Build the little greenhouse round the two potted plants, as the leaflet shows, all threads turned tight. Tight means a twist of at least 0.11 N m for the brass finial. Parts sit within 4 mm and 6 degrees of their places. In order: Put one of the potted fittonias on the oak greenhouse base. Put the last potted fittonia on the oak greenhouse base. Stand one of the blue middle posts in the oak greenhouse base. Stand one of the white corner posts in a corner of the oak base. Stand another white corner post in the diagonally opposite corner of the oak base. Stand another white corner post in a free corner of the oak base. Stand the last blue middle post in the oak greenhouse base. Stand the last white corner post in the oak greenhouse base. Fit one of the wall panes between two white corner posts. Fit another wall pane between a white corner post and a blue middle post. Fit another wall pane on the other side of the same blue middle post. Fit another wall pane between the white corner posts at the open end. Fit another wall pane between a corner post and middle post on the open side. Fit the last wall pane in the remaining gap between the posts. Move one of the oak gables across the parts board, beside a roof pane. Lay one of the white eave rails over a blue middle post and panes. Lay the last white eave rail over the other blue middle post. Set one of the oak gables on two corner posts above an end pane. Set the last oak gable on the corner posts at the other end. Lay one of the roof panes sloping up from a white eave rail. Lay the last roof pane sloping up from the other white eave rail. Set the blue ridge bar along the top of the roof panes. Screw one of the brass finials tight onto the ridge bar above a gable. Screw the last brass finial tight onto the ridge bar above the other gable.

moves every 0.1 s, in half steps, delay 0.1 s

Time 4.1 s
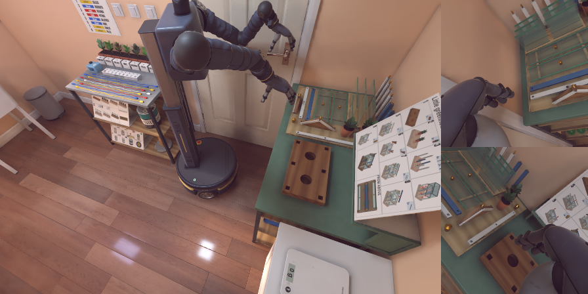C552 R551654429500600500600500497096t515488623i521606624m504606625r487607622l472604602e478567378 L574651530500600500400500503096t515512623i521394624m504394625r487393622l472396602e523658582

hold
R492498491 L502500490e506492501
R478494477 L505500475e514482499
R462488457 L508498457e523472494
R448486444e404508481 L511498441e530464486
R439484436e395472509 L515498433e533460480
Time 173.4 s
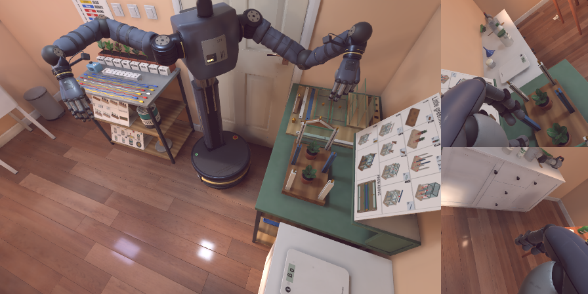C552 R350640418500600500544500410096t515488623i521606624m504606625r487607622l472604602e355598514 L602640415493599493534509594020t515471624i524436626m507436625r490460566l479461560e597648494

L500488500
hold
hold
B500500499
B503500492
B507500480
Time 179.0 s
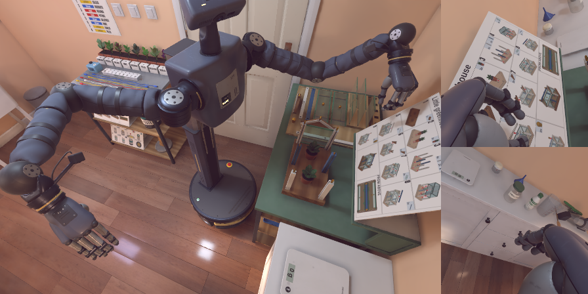C552 R409640291500600500577500437096t515488623i521606624m504606625r487607622l472604602e373598381 L639637394496599490492509599020t515471624i524436626m507436625r490460566l479461560e602646463

hold
hold
hold
hold
hold
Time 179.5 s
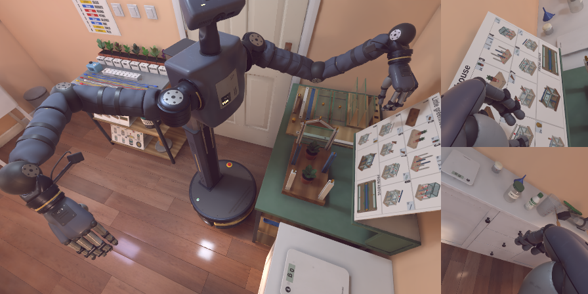C552 R408640291500600500577500437096t515488623i521606624m504606625r487607622l472604602e373598382 L639637394496599491492509599020t515471624i524436626m507436625r490460566l479461560e602646462

L508506519500496500500
L519514539500492500500
L531524563500486500500
L541530581501482502500
L547534591501478502500
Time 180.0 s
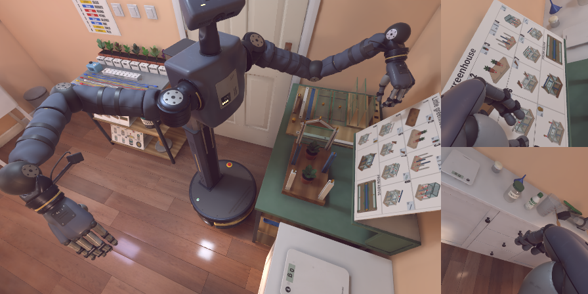C552 R408640291500600500577500437096t515488623i521606624m504606625r487607622l472604602e373598382 L643641403497599491484509598020t515471624i524436626m507436625r490460566l479461560e601648468

L548536593501474502500
L548536593503472500500
L548534593503470500500
L546534594501468502500
L546536594501468502500
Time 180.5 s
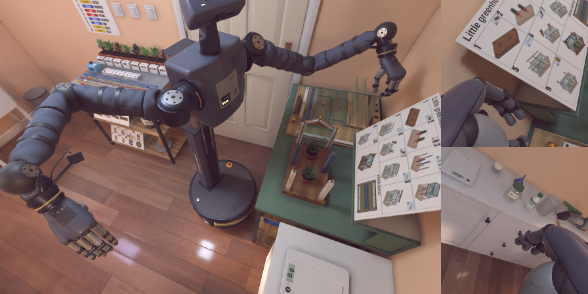C552 R408640291500600500577500437096t515488623i521606624m504606625r487607622l472604602e373598382 L656650428498600491460507591020t515471624i524436626m507436625r490460566l479461560e598652486

L548536593503468500500
L548536593503468500500
L548534593501466502500
L547534591501466502500
L547536591501468502500
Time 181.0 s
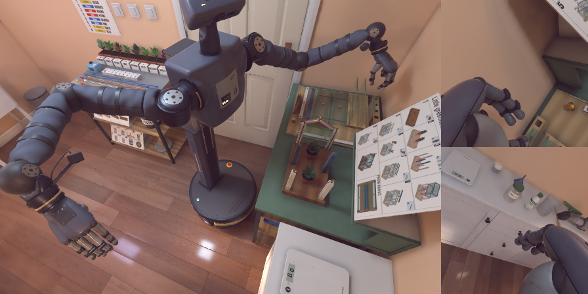C552 R408640292500600500577500437096t515488623i521606624m504606625r487607622l472604602e373598382 L670660453499600491434506575020t515471624i524436626m507436625r490460566l479461560e593653499

L546536594503468500500
L546536594503468500500
L547534591501470502500
L547536591500472500500
L547540588502474499500
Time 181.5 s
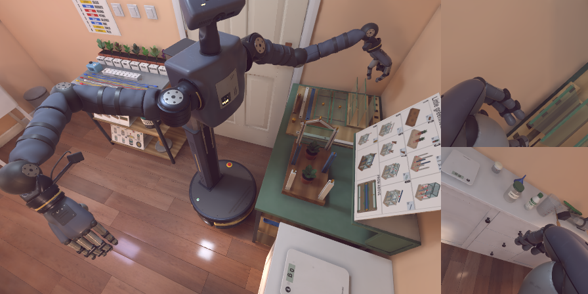C552 R408640292500600500577500437096t515488623i521606624m504606625r487607622l472604602e373598382 L682669478499600491415504553020t515471624i524436626m507436625r490460566l479461560e590651505

L545548582503478500500
L537554570501482502500
L523554543500488500500
L510546515502492499500
L501528502
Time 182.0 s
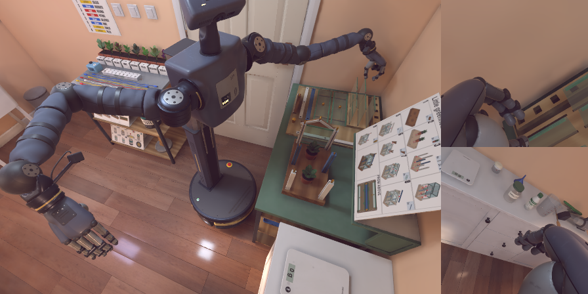C552 R408640292500600500577500437096t515488623i521606624m504606625r487607622l472604602e373598382 L691683496500600492408503538020t515471624i524436626m507436625r490460566l479461560e593647504

hold
hold
hold
L500512500499500498500
L497528500499502496500
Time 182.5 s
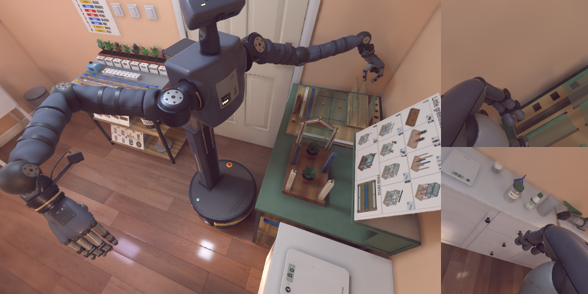C552 R408640292500600500577500437096t515488623i521606624m504606625r487607622l472604602e373598382 L692685496501600492407504537020t515471624i524436626m507436625r490460566l479461560e592649504

L496538501499502496500
L497540500
L499538498
L500530500
L500516500
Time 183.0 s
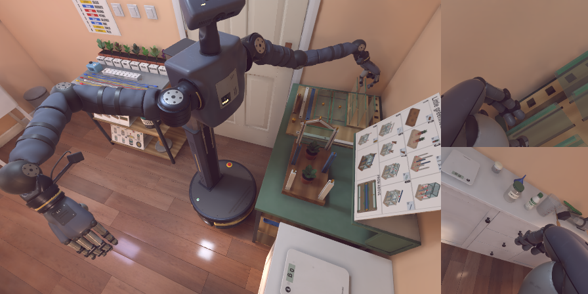C552 R408640292500600500577500437096t515488623i521606624m504606625r487607622l472604602e373598382 L691695496503600492408506538020t515471624i524436626m507436625r490460566l479461560e590653504

hold
hold
L500500500t500497500i500505500m499504500
Lt500496500i500506500m499505500
Lt500496500i500506500
Lt500496500i499506500m500505500
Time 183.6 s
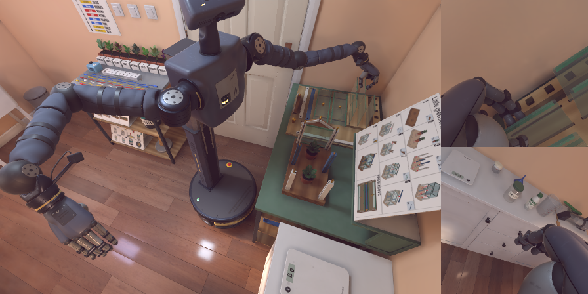C552 R408640292500600500577500437096t515488623i521606624m504606625r487607622l472604602e373598382 L691696496503600492408506538017t515469624i524438626m506438625r490460566l479461560e590653503

Lt500496500i499506500m500505500
Li500506500m500505500
Lt500496500i500505499m500505500
Lt500496500m500505500
Lt500498499i499503499m500501499
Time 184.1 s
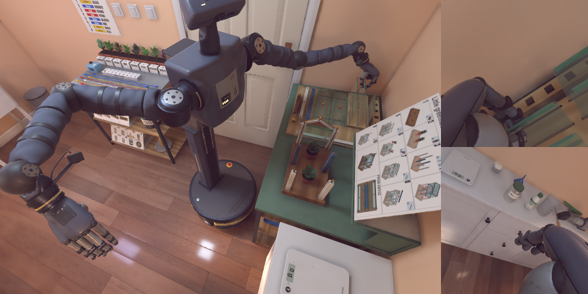C552 R408640292500600500577500437096t515488623i521606624m504606625r487607622l472604602e373598382 L691696496503600492408506538002t515464624i524447626m506446625r490460566l479461560e590653503

Lt501491497i499506498m500503498r500500498l500499498
Lt502484494i498509497m500505496r500500497l501500497
Lt502482493i497509496m500507496l501499497
L500498500t502482493i497510496r500500497l501499497
L500488500m499507497r500500497
L500476500r500500497l500500498
L498468501r500500497l500500498
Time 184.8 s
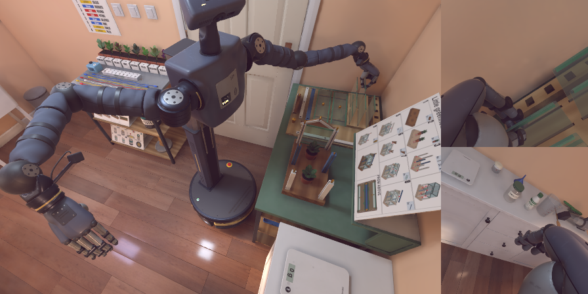C552 R408640292500600500577500437096t515488623i521606624m504606625r487607622l472604602e373598382 L691695496503600492408506538000t515462624i524449626m507448624r490460562l479460556e590653503

L498470501
L498482501r500499497l500499498
hold
hold
Lr499499498l500499498
